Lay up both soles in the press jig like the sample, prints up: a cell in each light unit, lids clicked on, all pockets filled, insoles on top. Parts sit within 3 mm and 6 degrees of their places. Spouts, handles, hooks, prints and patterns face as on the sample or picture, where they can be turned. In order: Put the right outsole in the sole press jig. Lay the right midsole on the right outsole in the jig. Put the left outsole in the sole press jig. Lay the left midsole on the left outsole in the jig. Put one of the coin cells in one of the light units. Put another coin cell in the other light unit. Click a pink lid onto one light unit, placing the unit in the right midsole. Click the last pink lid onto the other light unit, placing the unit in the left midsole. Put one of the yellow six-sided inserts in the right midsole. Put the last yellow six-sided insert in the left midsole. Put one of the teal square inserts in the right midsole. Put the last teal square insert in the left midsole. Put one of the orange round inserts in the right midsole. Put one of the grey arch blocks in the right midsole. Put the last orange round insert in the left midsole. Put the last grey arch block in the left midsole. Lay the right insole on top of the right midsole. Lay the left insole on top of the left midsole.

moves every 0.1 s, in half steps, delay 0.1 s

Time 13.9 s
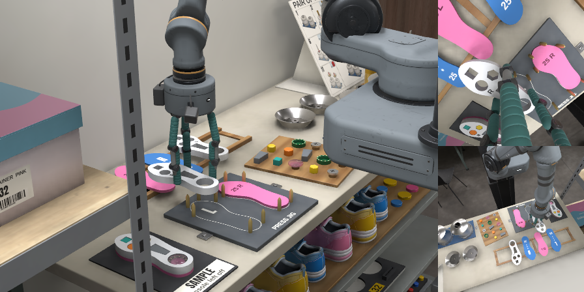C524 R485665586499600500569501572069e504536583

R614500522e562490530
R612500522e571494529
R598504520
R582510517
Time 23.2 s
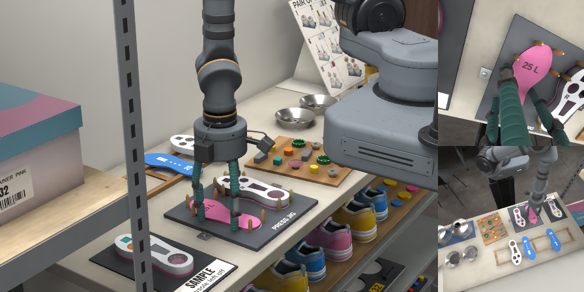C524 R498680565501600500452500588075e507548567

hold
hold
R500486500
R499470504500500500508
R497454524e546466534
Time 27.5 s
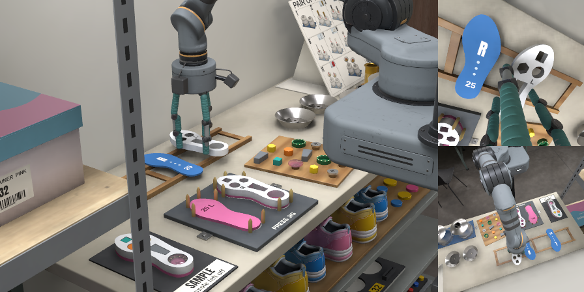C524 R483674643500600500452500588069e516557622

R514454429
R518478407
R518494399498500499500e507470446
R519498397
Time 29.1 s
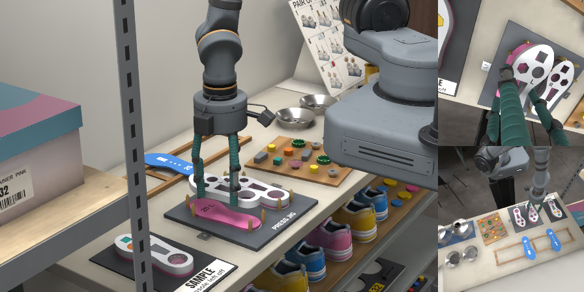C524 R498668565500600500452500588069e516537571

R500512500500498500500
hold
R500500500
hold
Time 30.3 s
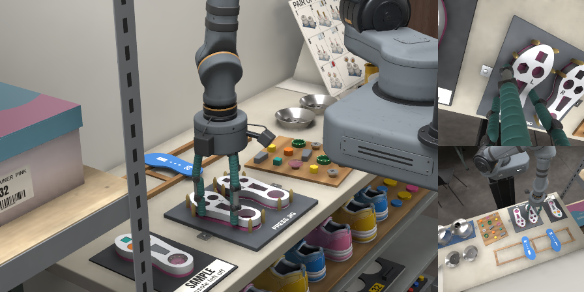C524 R498677565500600500452500588069e511545568

hold
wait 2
R500500500
hold
hold
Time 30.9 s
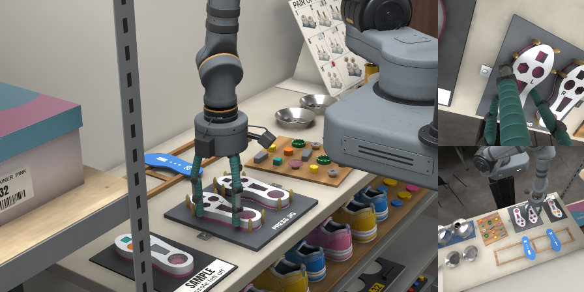C524 R498677565500600500452500588079e511546568

R500484500
R507466506500500500460
R532460526500500500460
R560466546500502500460
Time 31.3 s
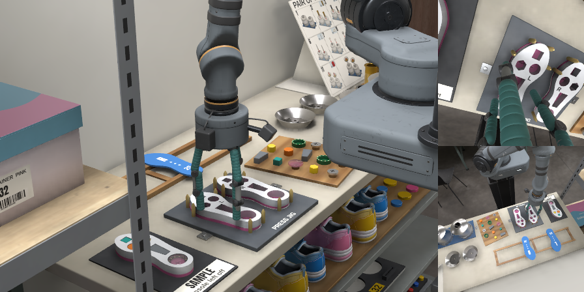C524 R499673566500600500452500588076e513543569

R578478562500502500462
R585492568500504500500
R587500568
R587500567501504498500
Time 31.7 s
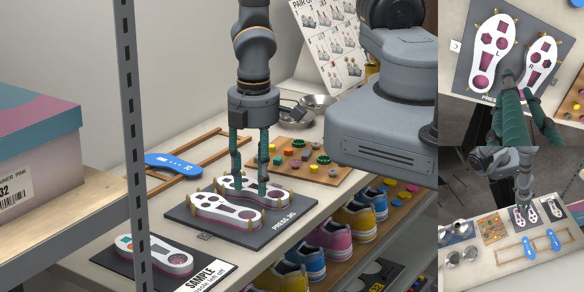C524 R516669579499600500454500589043e523536579

R587500567501506498500
R587500568501506498500
R587500568500506500500
R585500568
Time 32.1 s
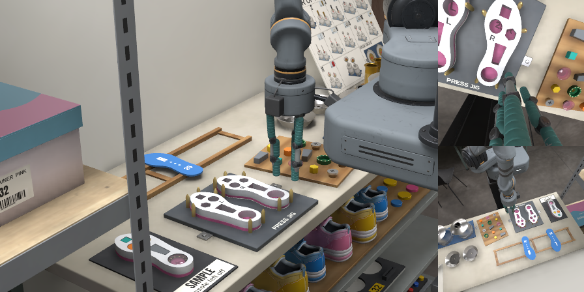C524 R534669594500600500457500590035e535536592

R585500568501504498500
R583502567501506498500
R573512556
R558522546
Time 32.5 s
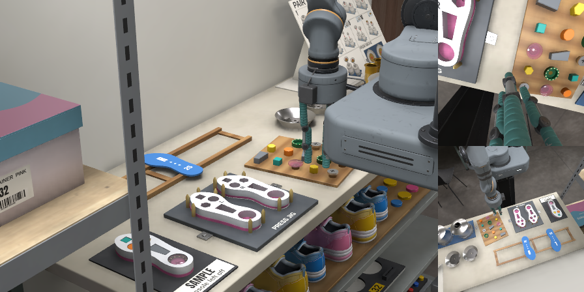C524 R552669609500600499460501592035e550536608

R532526526
R510524509
R498516499
Re572506444
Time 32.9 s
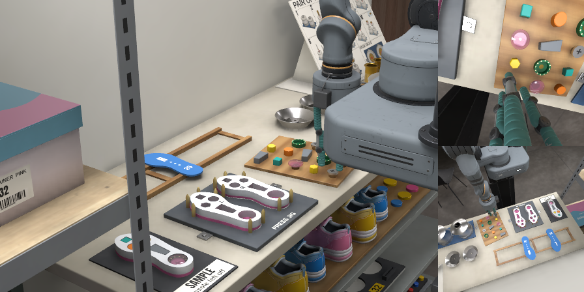C524 R559675614500600500460500592035e555541617

Re577500443
hold
R500500500
R500508500
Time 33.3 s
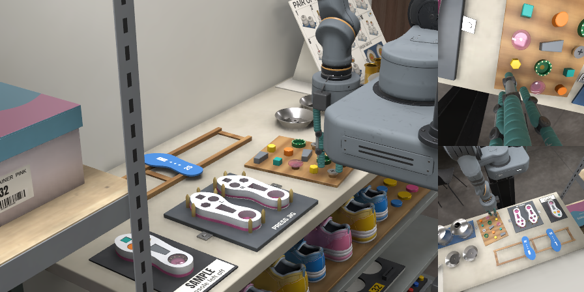C524 R559675614500600500460500592035e554542617

R502514501e500514500
R502514501e505514495
R500510500500500500485e506508493
Re504504495
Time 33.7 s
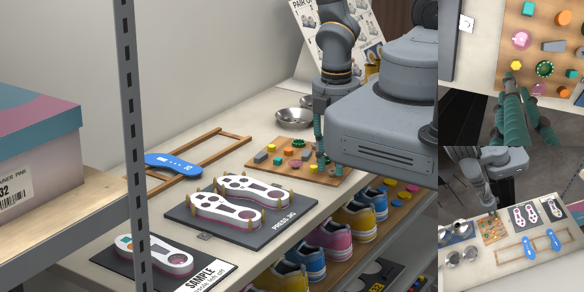C524 R559677614501600500460500592035e554544617

R500502500
hold
hold
hold
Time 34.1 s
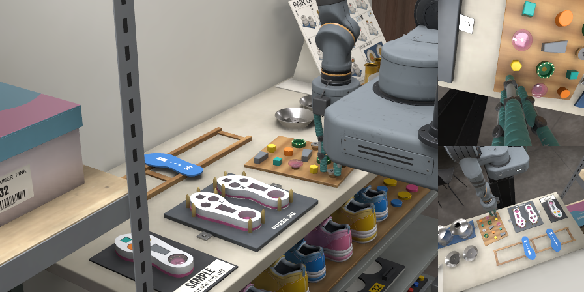C524 R559678614500600500460500592023e555545616

hold
R499488502e515486490
R499474510500502500500e531472486
R494470542500504500500e541472508
R491480574500508500500
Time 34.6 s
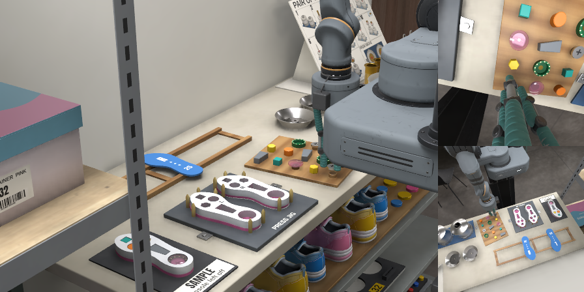C524 R559674616500600500461500592023e558542615

R490498585500510500500
R490512572500508500500
R493520540
R496520513
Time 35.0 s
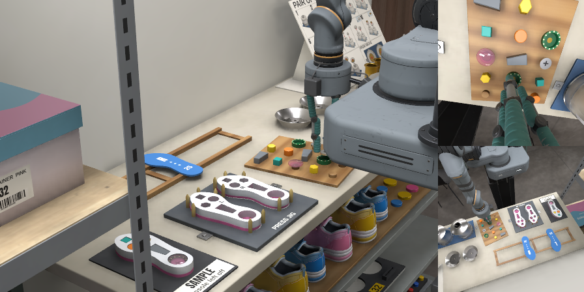C524 R557674632501600499467501594023e564541623

R499514502
Re490502507
Re491498508
hold
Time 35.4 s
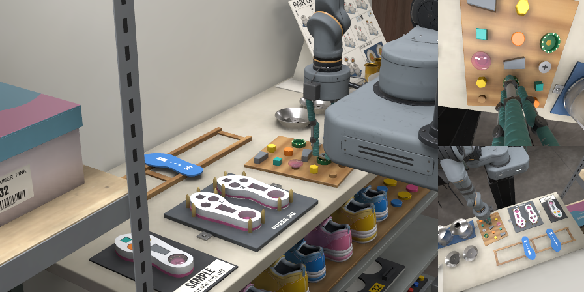C524 R557677633500600500467501594023e563544626

hold
hold
R500500500
R498502501
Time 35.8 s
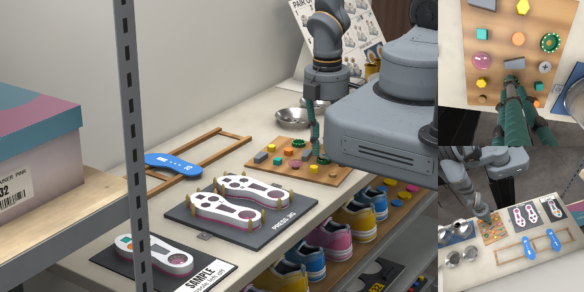C524 R557676632500600500467501594023e562544626

R498506501
R500508500
R499506498
R497502495
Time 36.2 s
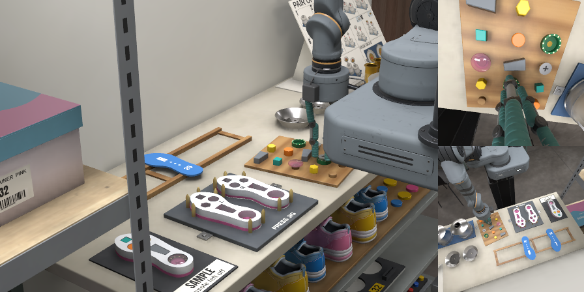C524 R556677633500600500467500594023e562545627

hold
hold
R502504501
R503504505
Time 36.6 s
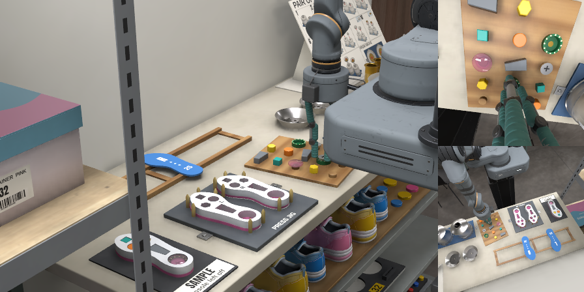C524 R556677632500600500467501594023e562545626

R503502505500502500500
R501502502500502500510
R499502502500500500506
hold
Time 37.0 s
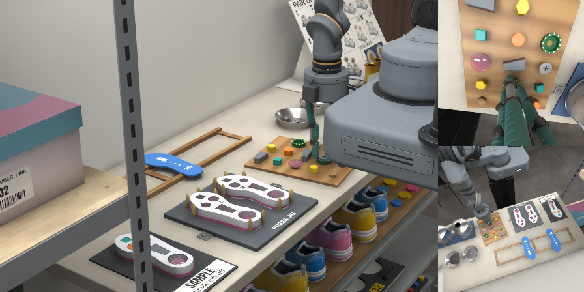C524 R556678633500600500467501594025e562545626

hold
hold
hold
R495492495
R491486487
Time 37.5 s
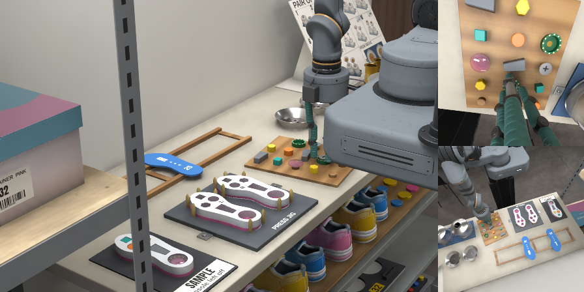C524 R556678633500600500467501594030e562545626

R483492479
R480502476
R486512484
R495518495
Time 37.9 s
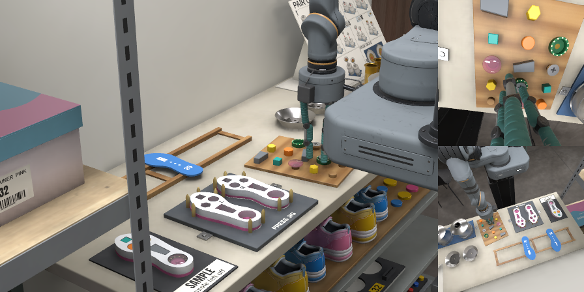C524 R553677628500600500467500594030e559544623

R500518500
R502518501
hold
R502512501500500500500
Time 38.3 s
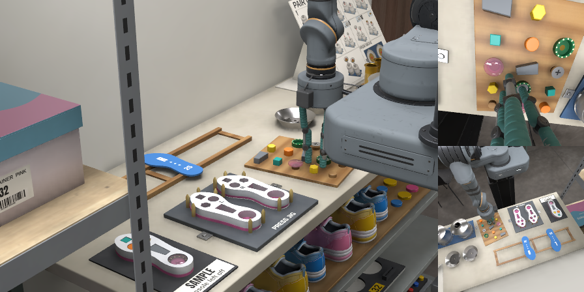C524 R553679628500600500467500594030e557546624

hold
hold
R502498501
R501484504498500499503
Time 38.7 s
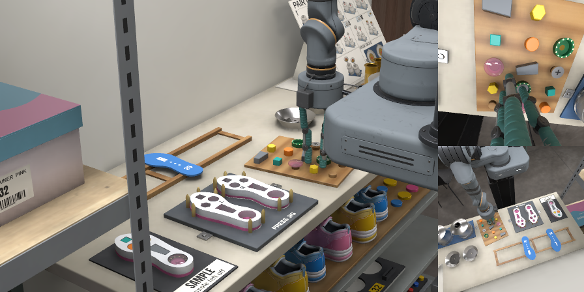C524 R553679628500600500467500594030e557546623

R503464520500498500500
R505454535500494500500
R505466549500482500500
R502486557500472500500e512494532
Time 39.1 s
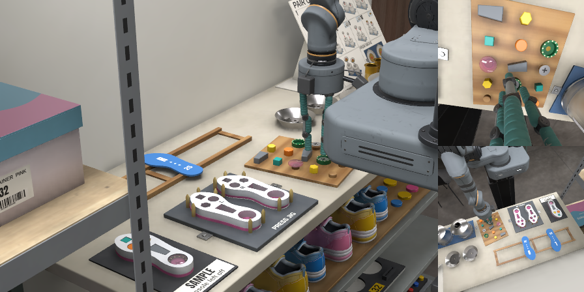C524 R553672633500600500464500593033e561541623

R502498559500466500500e512504532
R504502559500466500500
R507504556500474500500
R506510552500482500500
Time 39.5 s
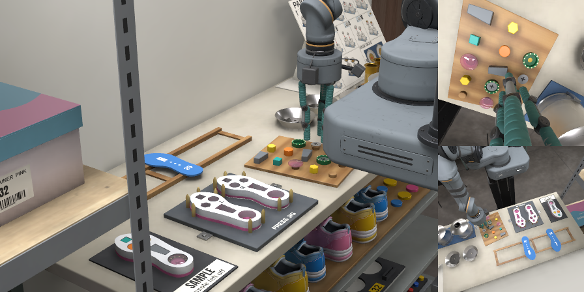C524 R554671646500600500443500582033e565541630

R501518532
R499518512
R499510502
R500504500502500501500
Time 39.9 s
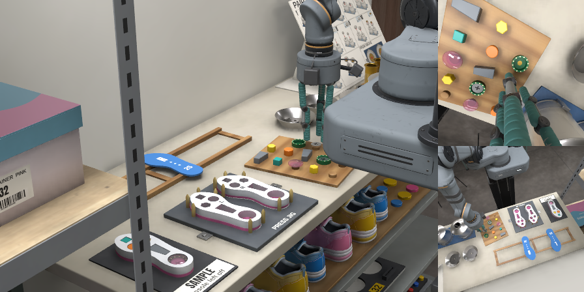C524 R554674651500600499438501579033e566544634

hold
hold
R501508498
R501514498
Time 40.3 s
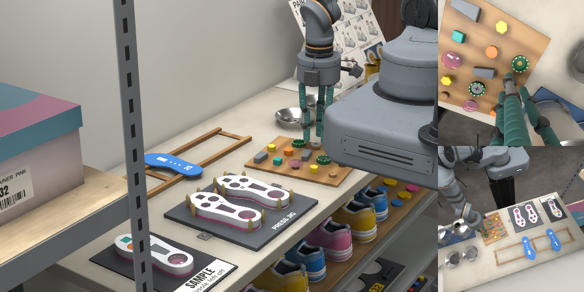C524 R554675651500600500438500579033e566545634

R498514499
R498510499500500500487
R500508500
hold
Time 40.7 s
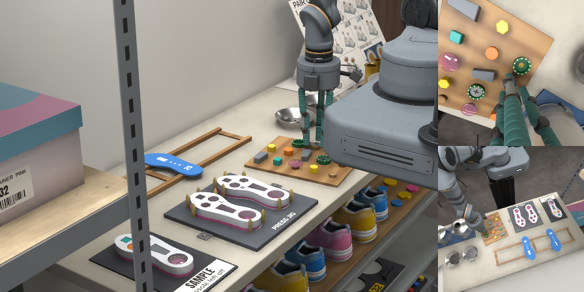C524 R554677651500600500438500579030e565547635

hold
R500500500
hold
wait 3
R500490500
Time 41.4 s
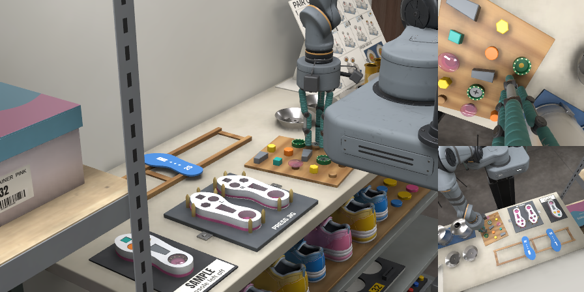C524 R554678651500600500438500579023e565548636

R496478501
R478474512500496500500
R460478524500492500500
R452494528501492498500
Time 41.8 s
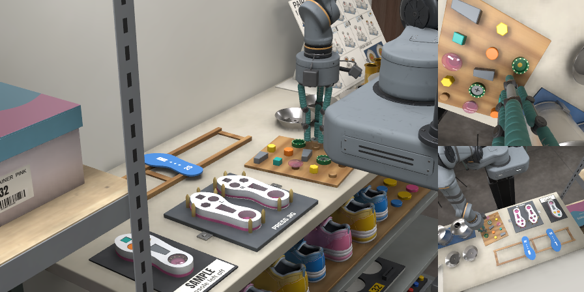C524 R553674652500600500437500578023e565545634

R460512524500494500500
R478520512
R495518505
R500510500502500501500
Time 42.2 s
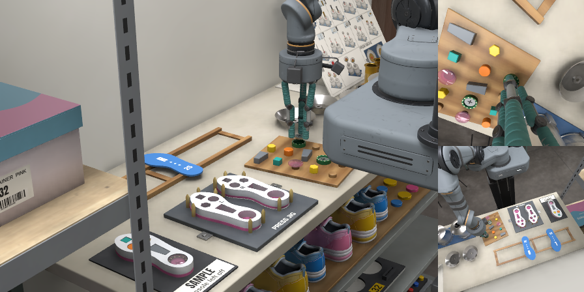C524 R544675657501600499434501575023e559548636

hold
hold
hold
R500500500
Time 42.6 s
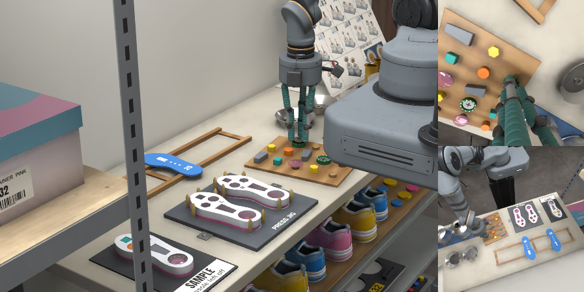C524 R544676657500600500434500575023e559549636

R500502500
R498504499500502500500
R498506499
R498506499
R501504498
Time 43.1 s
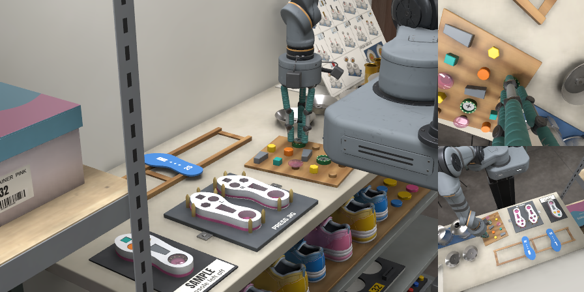C524 R544677657500600500435500576023e558549637

R499502496
hold
hold
R500502500
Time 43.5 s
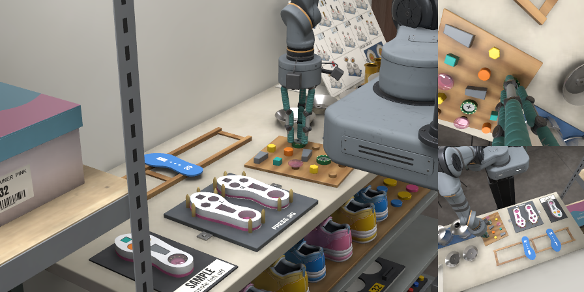C524 R544678656500600500435500576023e558549636

R501502504
hold
R501502504500500500510
R499502504500500500506
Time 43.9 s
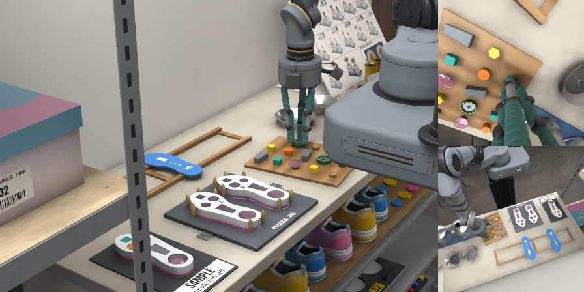C524 R544678656500600500435500576023e558550637

hold
R500500500
hold
hold
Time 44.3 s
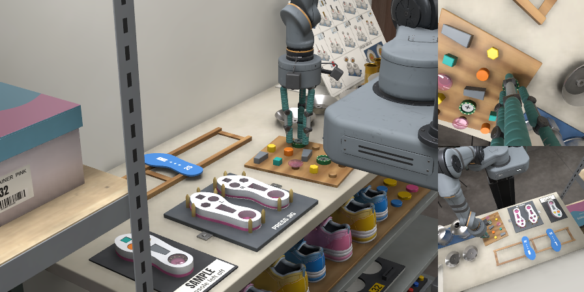C524 R544678657500600500435501576030e558550637

hold
R498492493
R496486486
R493490475
R492502469
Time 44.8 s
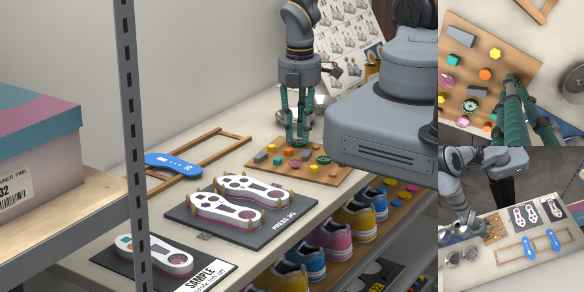C524 R544676656500600500435500576030e558548636

R494512477
R496518491
R501518498
R500518500
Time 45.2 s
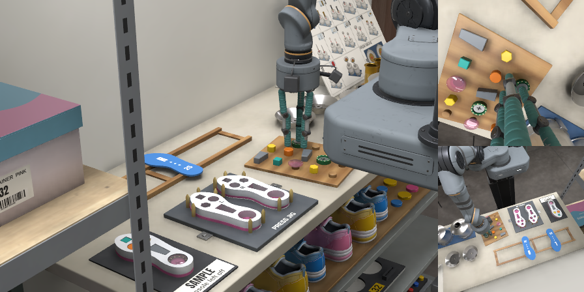C524 R542678651500600500435500576030e556549634

hold
hold
R500510500
hold
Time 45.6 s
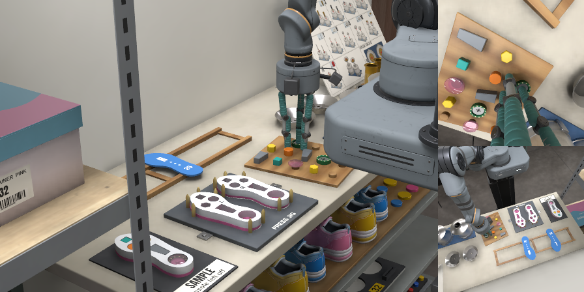C524 R543679651500600501435500576029e555550635

R501508498
R500496500
R499480496498500499511
R498460472
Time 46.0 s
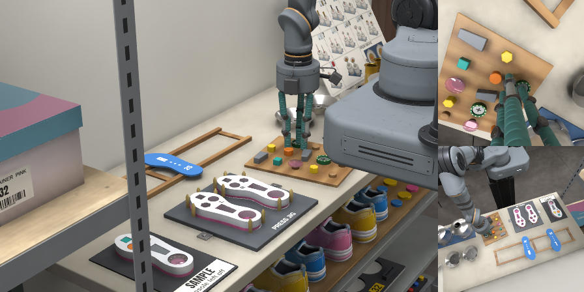C524 R542678651500600500435500576030e555549634

R494452442500502500500
R490466418500504500500
R490488405498506499500
R490504412498506499500e477490450
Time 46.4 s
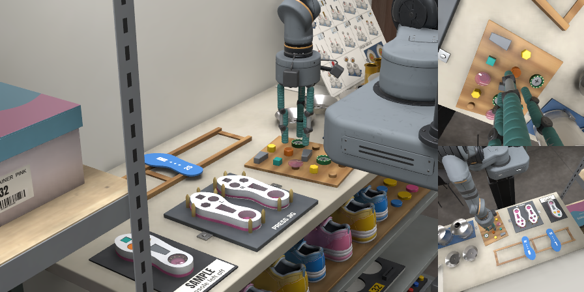C524 R541670637500600501436500577041e554540626

R493510429e482504460
R498516458e490512478
R498520485
R499516498
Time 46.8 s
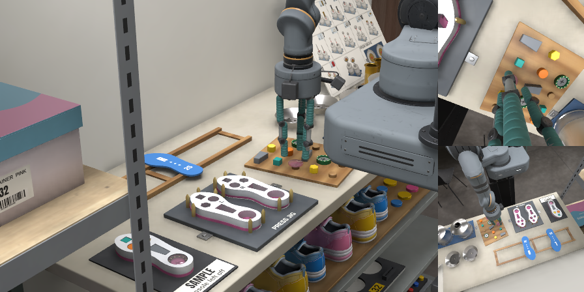C524 R540673625500600500438500578040e550540617

hold
hold
hold
R499510502
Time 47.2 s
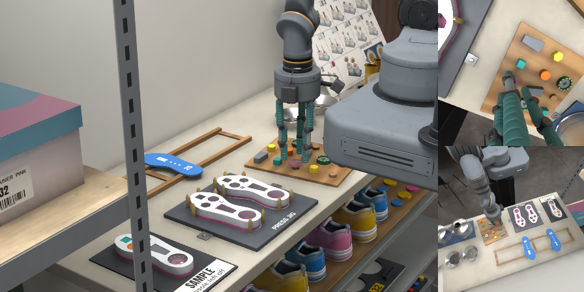C524 R540674625501600500438500578041e549542618

R499518502
R499518502
R500512500500500500486
R500508500
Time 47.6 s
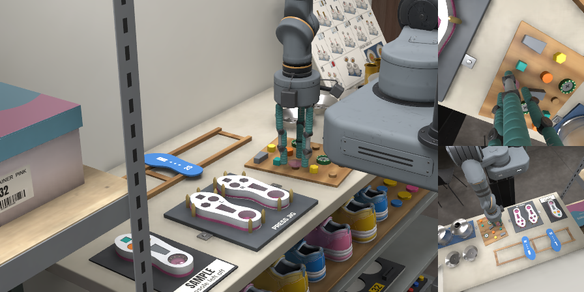C524 R539677625501600500438501578040e548545619

hold
hold
R502486501e530492484
R510472503500502500493
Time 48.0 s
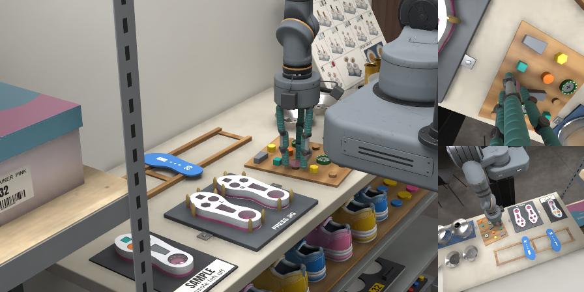C524 R539678625501600500438501578033e548545619

R540472513500512500500
R565482527500522500500
R574498534500524500500
R568510530500522500500
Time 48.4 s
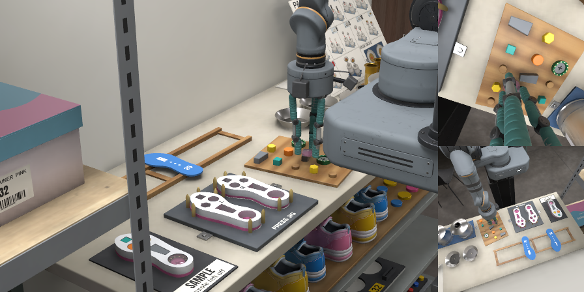C524 R549673629500600500447500585032e558541619

R541518516
R513520506500504500500
R499514502
hold
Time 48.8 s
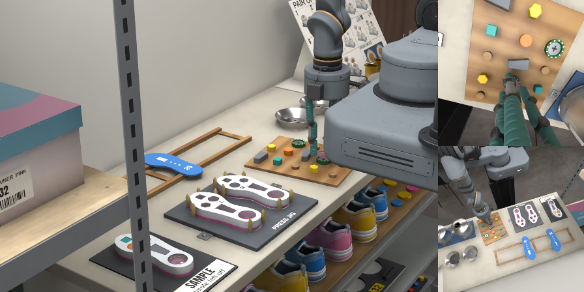C524 R556676632500600500454500589032e564544624

hold
hold
R500502500
hold
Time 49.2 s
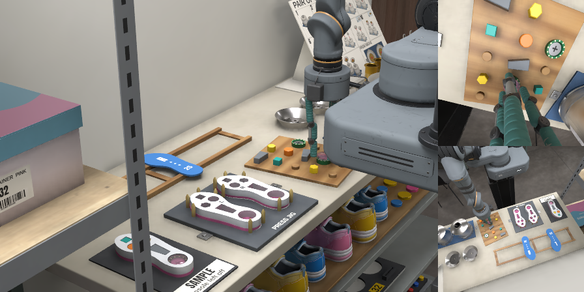C524 R556677632500600500453500588032e564544624

R499504502
R500508500
R500512500
R498514499
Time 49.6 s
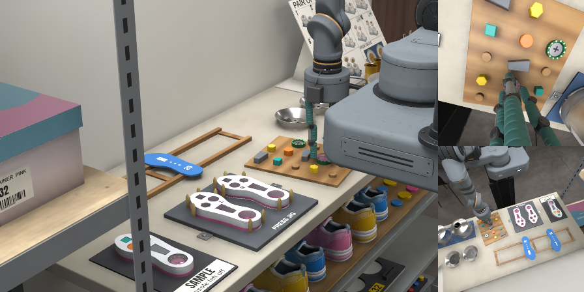C524 R556678632500600500453500588032e564545625

R498520499
R500522500
hold
hold
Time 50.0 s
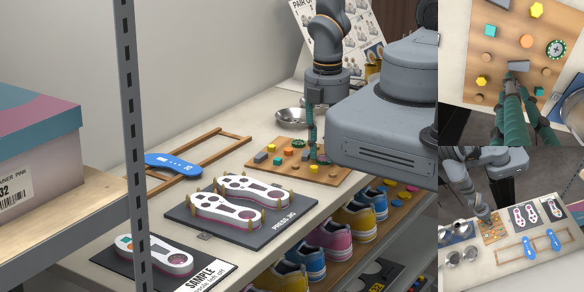C524 R556678632500600500453500588032e563546625

R500512500
R500504500
R500498500
R500494500
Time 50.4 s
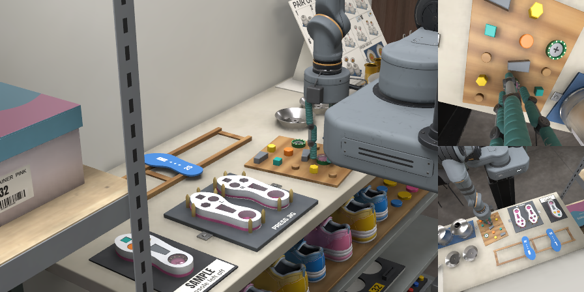C524 R556678632500600500453500588032e563546625

hold
hold
hold
hold
R500482500
